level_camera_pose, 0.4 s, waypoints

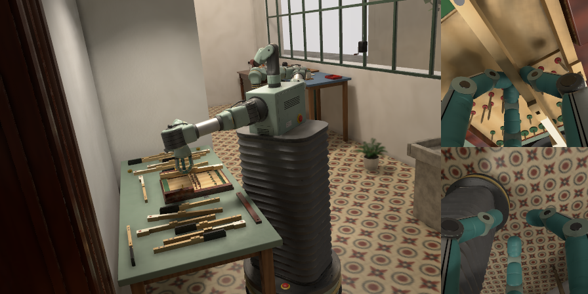R 179 550 2272, 0 100 0, 95 0 31, 32, tips 0 -24 147, 20 12 147, -21 12 146. L -269 694 1767, -4 100 6, -24 -7 97, 7, tips 0 15 146, 6 -8 143, -5 -8 143. Base. Camera 771, -4 31 95, 99 12 0
R545637818500600500595500531032t500500500i500500500m500500500 L433674692496600506476493597007t500500500i500500500m500500500 B500500500

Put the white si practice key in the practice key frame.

L433677692496600506476493597000t500481490i487512490m514512489
